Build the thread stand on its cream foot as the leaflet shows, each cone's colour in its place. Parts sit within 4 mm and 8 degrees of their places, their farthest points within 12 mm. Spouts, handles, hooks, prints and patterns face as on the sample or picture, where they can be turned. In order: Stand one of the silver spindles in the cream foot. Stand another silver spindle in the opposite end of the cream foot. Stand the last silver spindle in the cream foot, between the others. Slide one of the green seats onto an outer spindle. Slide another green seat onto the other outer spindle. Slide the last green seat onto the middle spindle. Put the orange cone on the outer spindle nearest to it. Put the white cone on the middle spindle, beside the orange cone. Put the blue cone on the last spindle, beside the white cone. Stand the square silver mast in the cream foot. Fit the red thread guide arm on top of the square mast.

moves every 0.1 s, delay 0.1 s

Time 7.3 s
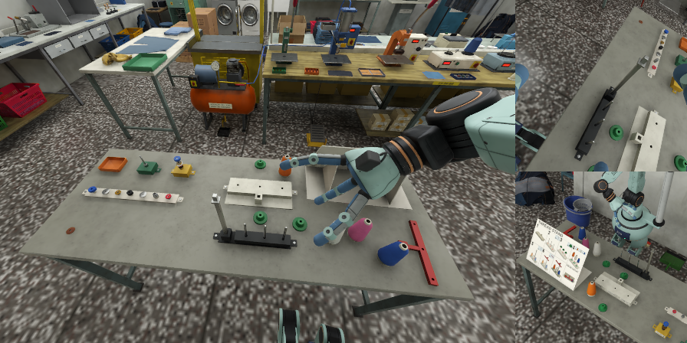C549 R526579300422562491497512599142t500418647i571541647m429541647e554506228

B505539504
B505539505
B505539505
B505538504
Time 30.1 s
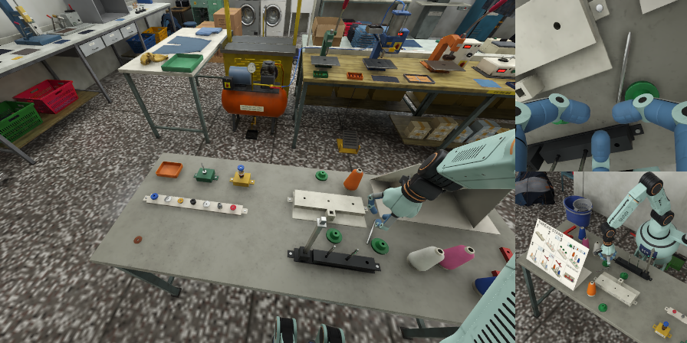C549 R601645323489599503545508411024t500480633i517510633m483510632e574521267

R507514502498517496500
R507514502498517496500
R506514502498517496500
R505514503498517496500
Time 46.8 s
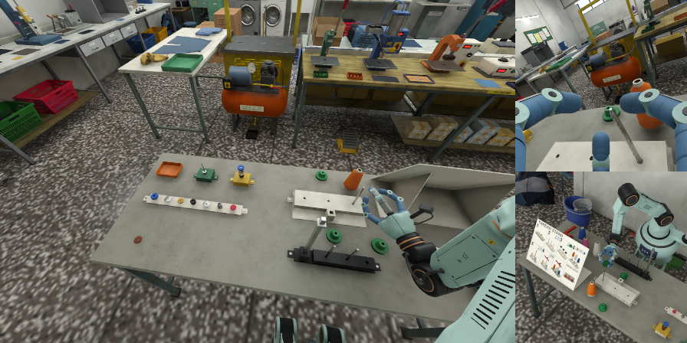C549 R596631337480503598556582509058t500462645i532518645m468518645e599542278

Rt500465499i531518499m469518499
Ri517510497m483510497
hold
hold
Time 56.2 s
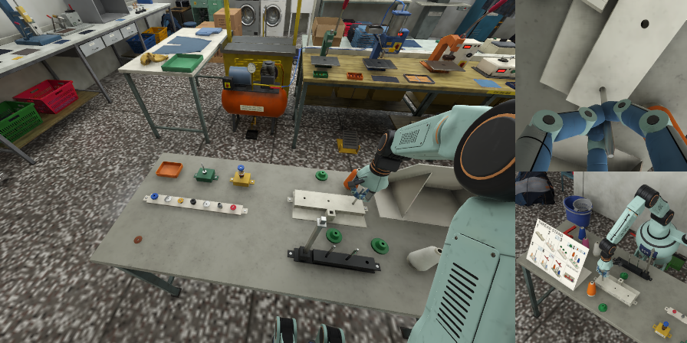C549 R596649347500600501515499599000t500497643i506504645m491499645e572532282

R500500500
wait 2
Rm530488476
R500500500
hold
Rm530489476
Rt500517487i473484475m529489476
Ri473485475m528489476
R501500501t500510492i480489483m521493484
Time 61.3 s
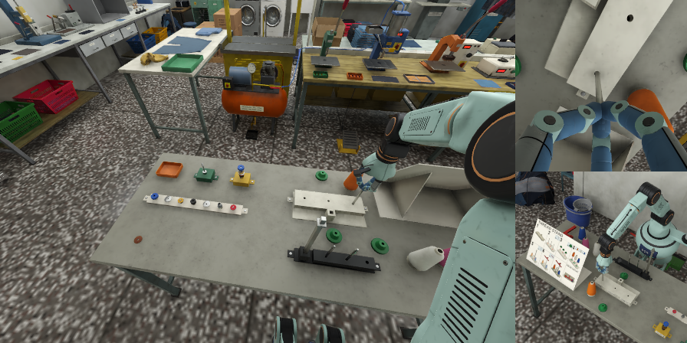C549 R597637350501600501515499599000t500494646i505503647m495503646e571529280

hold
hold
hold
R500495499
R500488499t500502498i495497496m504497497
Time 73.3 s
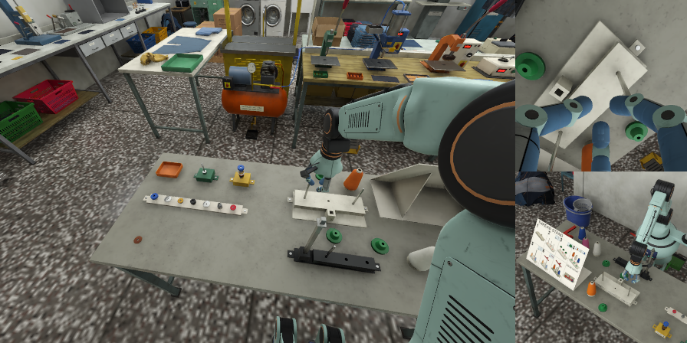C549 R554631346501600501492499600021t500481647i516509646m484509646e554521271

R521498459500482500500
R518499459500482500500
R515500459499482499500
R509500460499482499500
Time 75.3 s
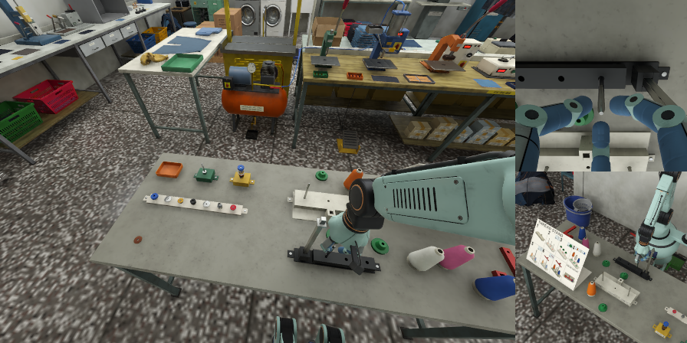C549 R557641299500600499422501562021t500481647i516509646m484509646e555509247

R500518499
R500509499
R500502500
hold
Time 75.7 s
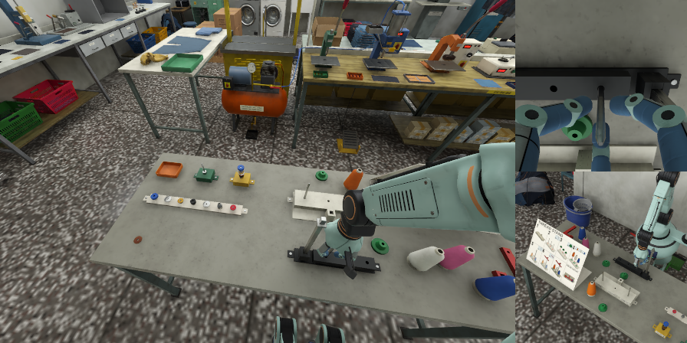C549 R557648298500600499422501563021t500481647i516509646m484509646e555511252

Rt500505500i496498500m504498500
hold
Rt500505500
Rt500505500i496498500m504498500
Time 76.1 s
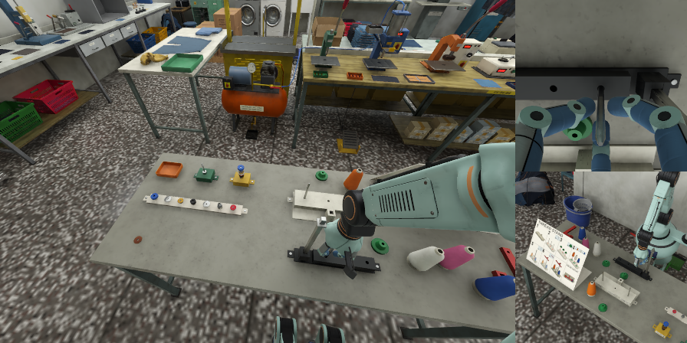C549 R557648299500600500422500562014t500486647i513508646m487508646e555511252

Rt500505500i496498500m504498500
Rt500505500m504498500
Rt500505500i496498500m504498500
Rt500501500i499500500m501499500
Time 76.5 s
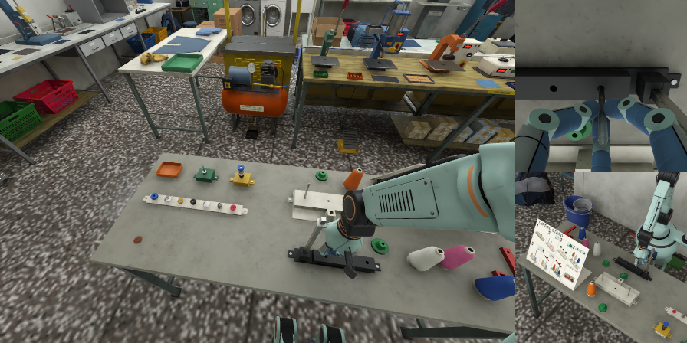C549 R557648299500600500422500562006t500490647i510506647m490506647e555511252

Rt500504497i494496496m506496496
Rt500508495i489493493m511493493
Rt500511494i486492491m514492491
Ri487493492m513493492
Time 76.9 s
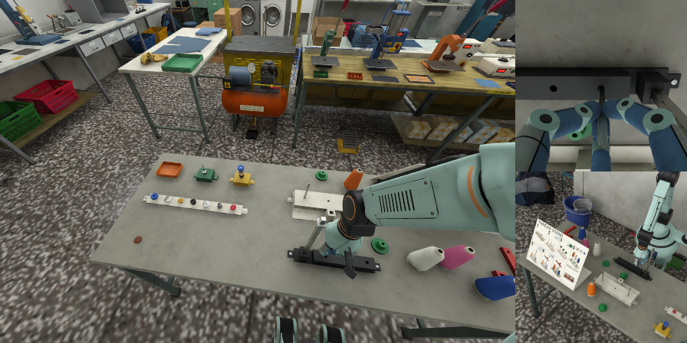C549 R557648299500600500422500562003t500492646i509505646m491505646e555511252

hold
Rt500509495
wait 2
R500493500
R500485500
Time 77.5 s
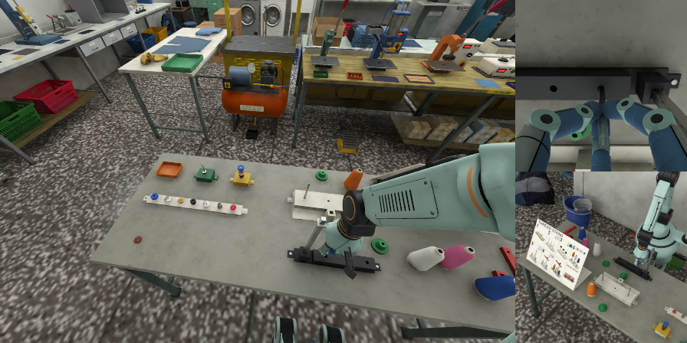C549 R557647298500600500422501562003t500492646i509505646m491505646e555511252

R500479500
R500476500
R502478501
R504483505
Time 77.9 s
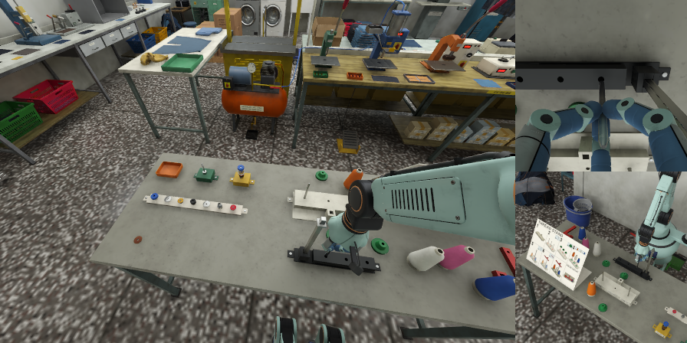C549 R557638299500600500422500562003t500492646i509505646m491505646e555508244

R511488515
R518493523
R524497532
R528500537
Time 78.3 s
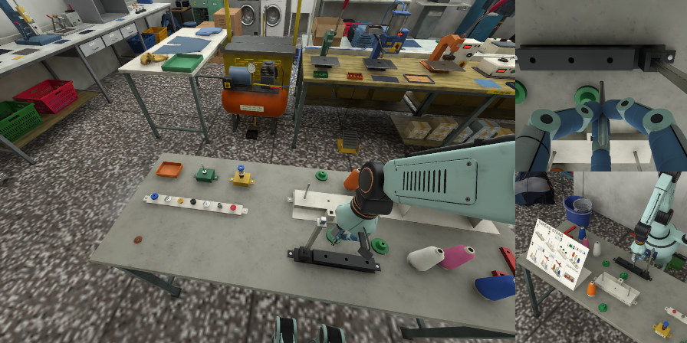C549 R563633306500600500422500562003t500492646i509505646m491505646e555508244

R529501539
R528502542
R523503544
R518503547
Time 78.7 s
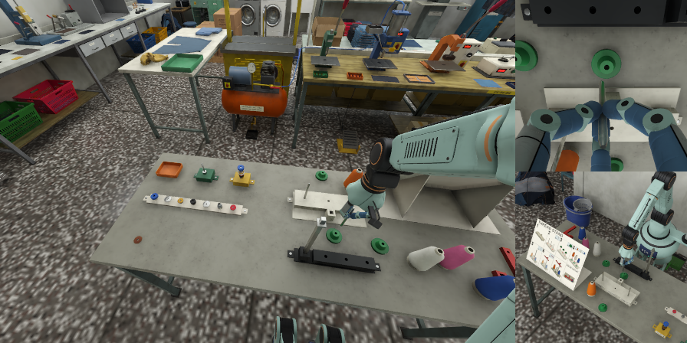C549 R576634327500600499422500563003t500492646i509505646m491505646e561515262

R505502546
R494502545
R487505540m513494492
R486509533
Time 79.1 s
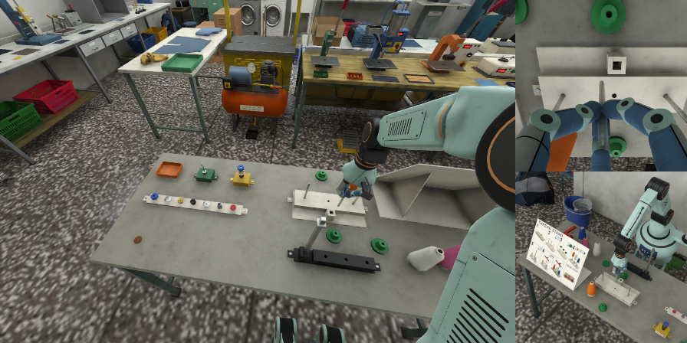C549 R577636344500600499422501562003t500492646i509505646m491505646e562522272

R490512520
R495512509
R498508503
hold
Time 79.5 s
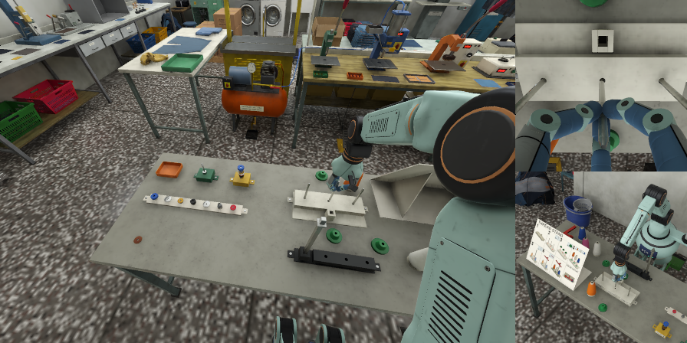C549 R573640351500600499422501562003t500492646i509505646m491505646e561528280

hold
hold
Rt500513492i481490487m519491487
R500503500t500515491i480490486m520490486
R500504500
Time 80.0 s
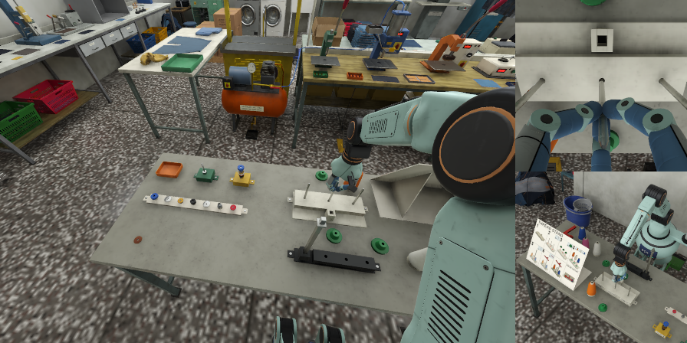C549 R573641352500600500422500562002t500493646i509505646m492505646e561528281

R500504500m520490486
R500503500
R500504500
R500505500
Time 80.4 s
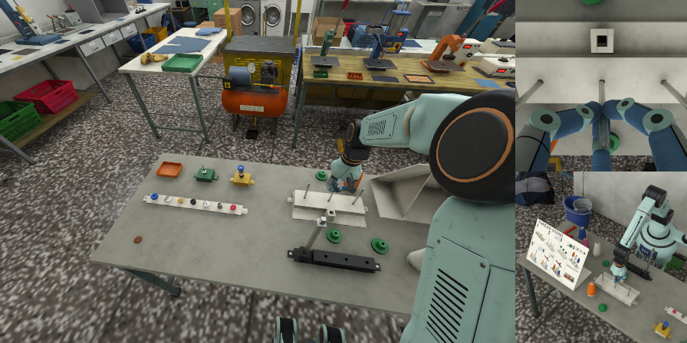C549 R573643352500600500422500562002t500493646i509505646m492505646e562529281

R500506500
R500506500
R500506500
R500506500
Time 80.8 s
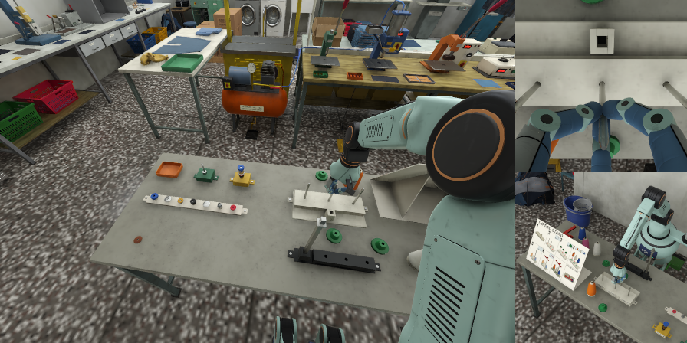C549 R573645352500600500422500562002t500493645i509505645m492505646e562529282

R500506500
R500507500
R500507500
R500507500
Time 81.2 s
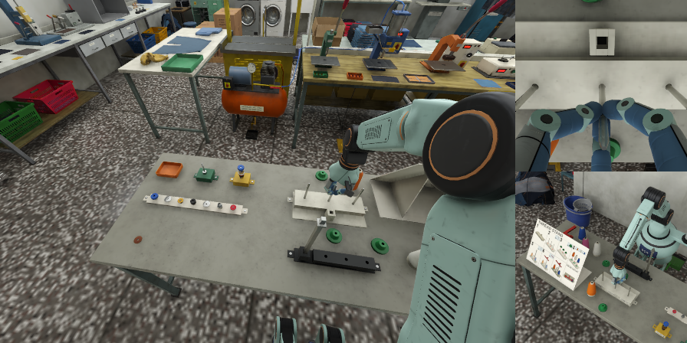C549 R573647352500600500422500562002t500493645i509505645m492505646e562530283

R500507500
R500507500
R500507500
R500507500
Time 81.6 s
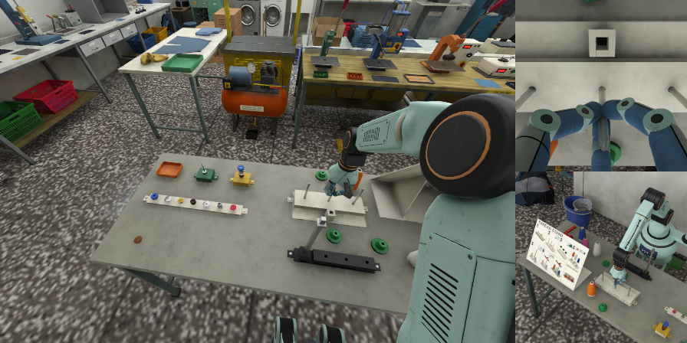C549 R573649352500600500422500562001t500493645i509505645m492505645e562531284

R500500501
hold
hold
hold
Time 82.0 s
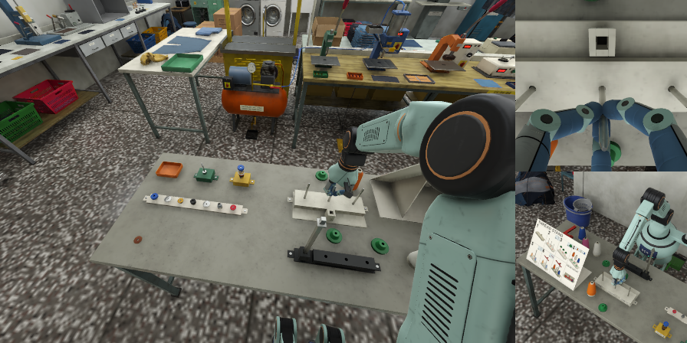C549 R573649352500600500422500562002t500493645i509505645m492505645e562531284

R500501500
hold
R500500500t500513492i479491486
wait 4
Rt500507497i489495494m511495494
Rt500501500i499500500m501500500
Rt500498500i502501500m498501500
Rt500497500i503502500m497502500
Rt500497499
hold
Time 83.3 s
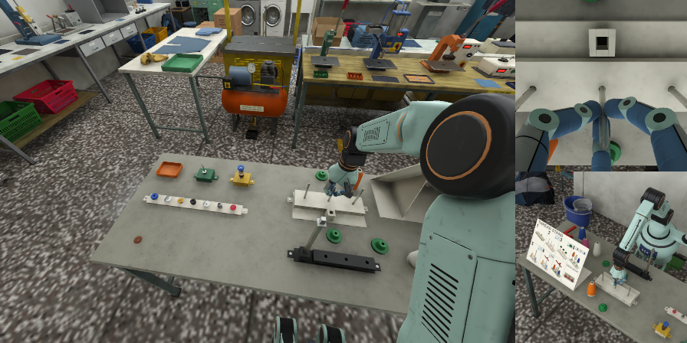C549 R573649352500600500422500562007t500491646i511506646m490506646e562531284

Rt500497500i499500500
Rt500497501i500500501
R500496500t500486501i511506501m489506501
R500488500t500474501i521512501m479512501
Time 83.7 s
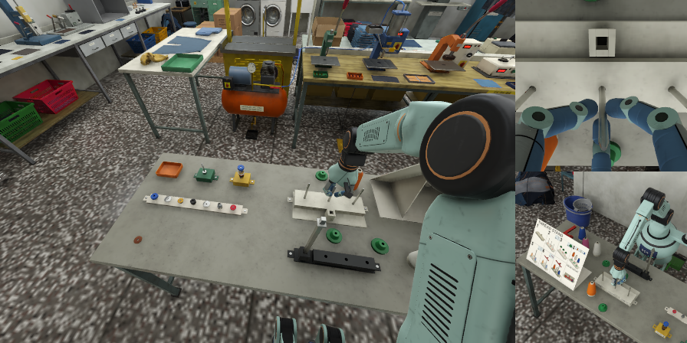C549 R573649352500600500422500562011t500487646i512507646m488507646e562531284

R500478499t500471500i525514500m475514500
R500469499t500480500m481510500
R500468500
R500475502t500497500
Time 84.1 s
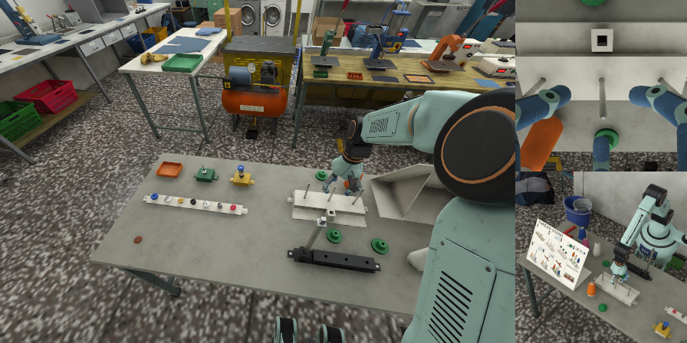C549 R573638352500600500422500562067t500458647i535520647m464520647e561527280

R500489510
R501500522
R503510533
R504518541
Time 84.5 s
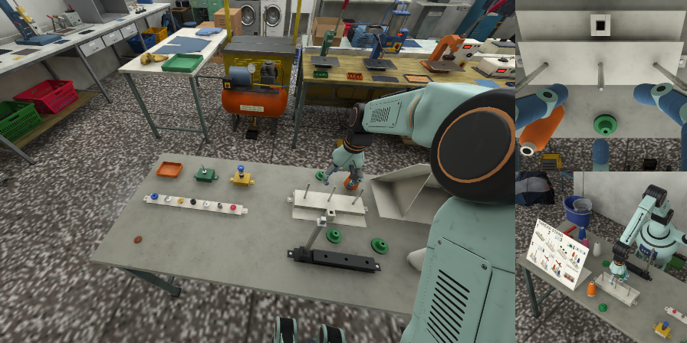C549 R573634358500600500422500562071t500456647i538522647m462521647e561528281

R504524546
R503527548
R503528545
R503528540
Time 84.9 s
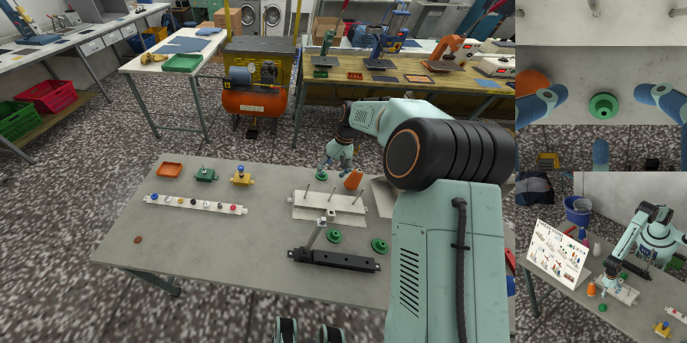C549 R575645378500600499422501563071t500456647i538522647m462521647e563545296

R503525530502500500500
R502521518
R501513508
R500506503
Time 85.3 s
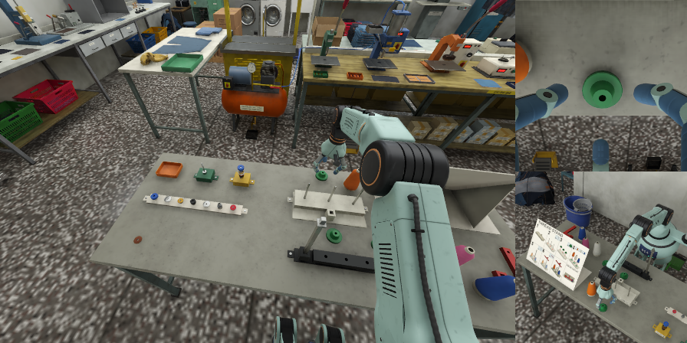C549 R576655388500600500422500563071t500456647i538522647m462521647e564563306

hold
hold
hold
R499507500t500502500i498499500m502499500
R499514500t500506499i493496499m507496499
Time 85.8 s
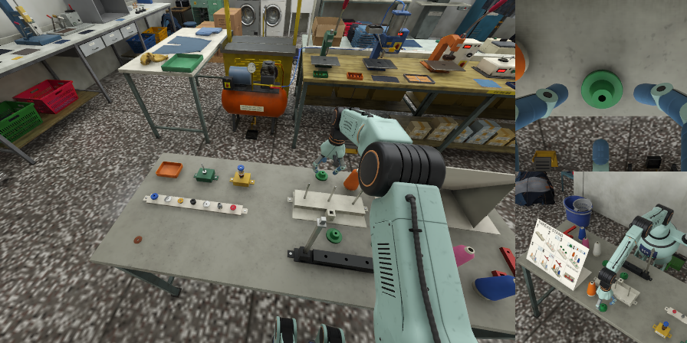C549 R576655389500600500422500563071t500456647i538522647m462521647e564565307

R499522501t500502500i498499500m502499500
R500524501t500506499i492496499m508496499
R500522501t500501500i498499500m502499500
R500515500t500506499i492496498m508496498
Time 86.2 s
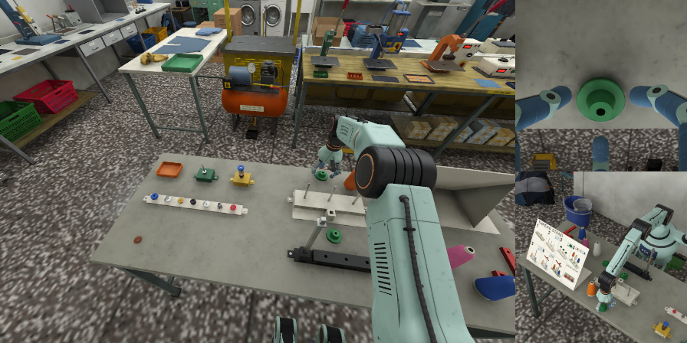C549 R576664389500600500422500563063t500460646i534519646m466519646e564569308

R500508500t500499501i502501501m498501501
R500503500m497502501
hold
Rt500505500i497498500m504498500
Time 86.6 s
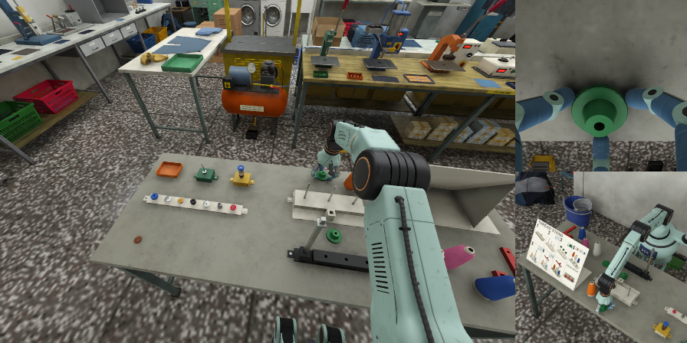C549 R576668389500600500422500563057t500462646i531518646m468518646e564571309

Rt500505500i496498500m504498500
Rt500505500m505497500
Rt500505500i496498500m504497500
Rt500505500i499499500m504497500
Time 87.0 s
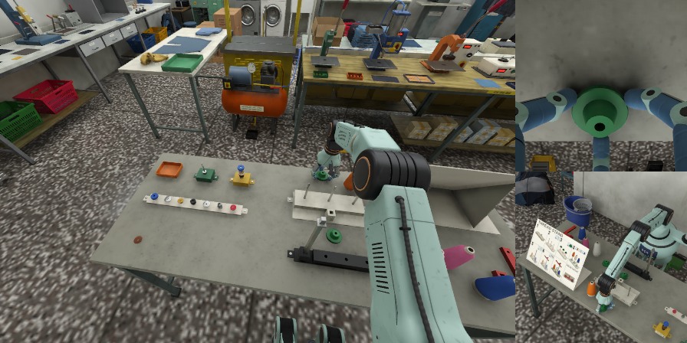C549 R576668389500600500422500563051t500466647i529517646m471517647e564571309

Rt500503499i497498499m503498499
Rt500506498i492495497m508495497
Rt500510496i486492495m513492495
Rt500512496i486492495m514492495
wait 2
R500492500
R499484500
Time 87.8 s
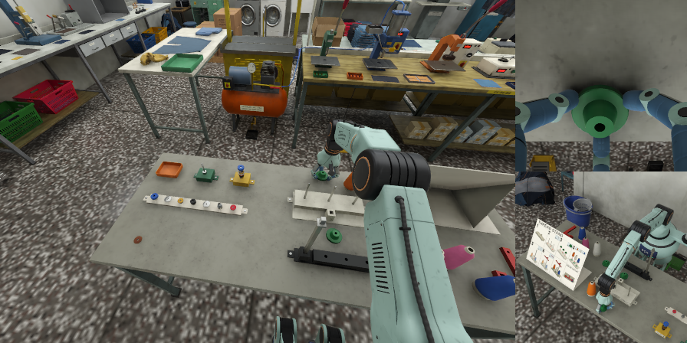C549 R576668389500600500422500563048t500468646i527516646m473516646e564571309

R498479498
R495476494
R488473487
R481471479
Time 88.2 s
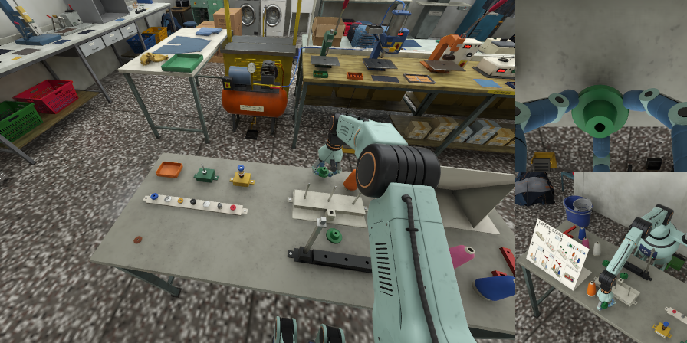C549 R575660388500600501422500563048t500468646i527516646m473516646e564565307

R476470473
R473470470
R470469468
R471470468
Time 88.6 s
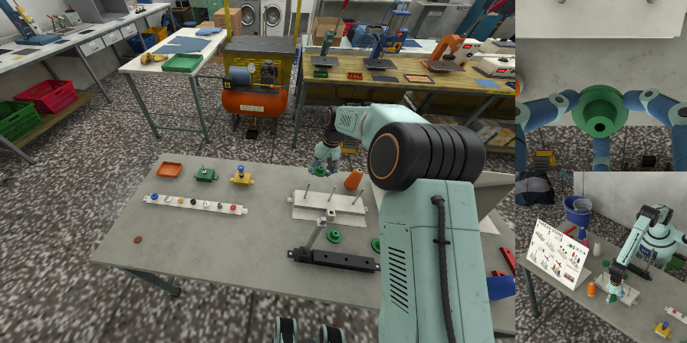C549 R565647377500600501422500563048t500468646i527516646m473516646e559546298

R473473470
R476476474i488491496
R483482481
R489489488
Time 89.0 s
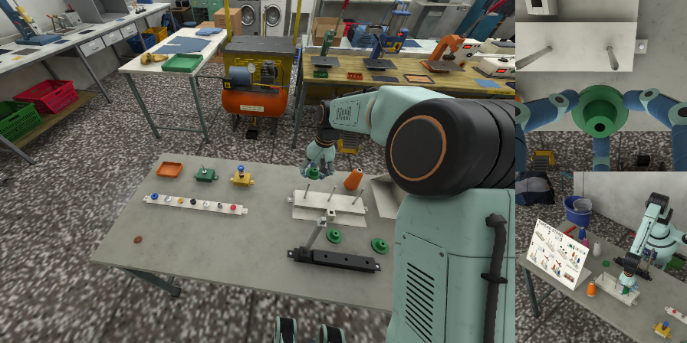C549 R553635365501600501422500563048t500468646i527516646m473516646e554532286

R494495494
hold
R500500500
hold
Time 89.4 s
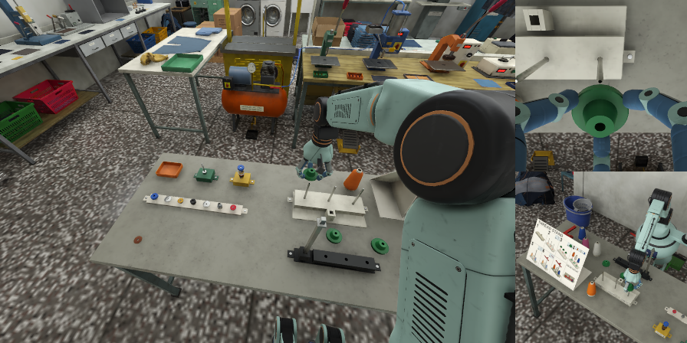C549 R550631361500600501422500563048t500468646i527516646m473516646e553529283

R500501499
R499503494
R499505489
R499507488499501501500t500511497i487492495m512491495
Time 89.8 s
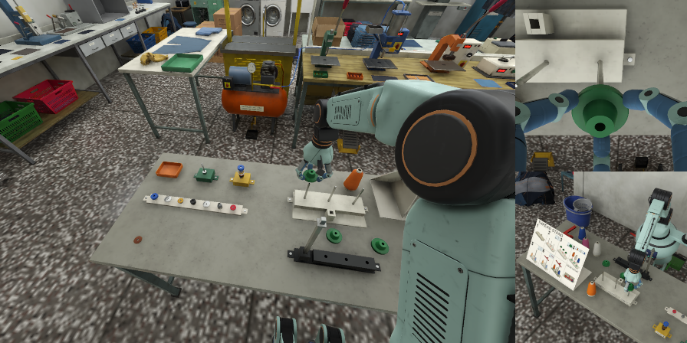C549 R550632360500600500422500563048t500468646i527516646m473516646e552529282

R499508489
R499509494
R499510498
R500511500
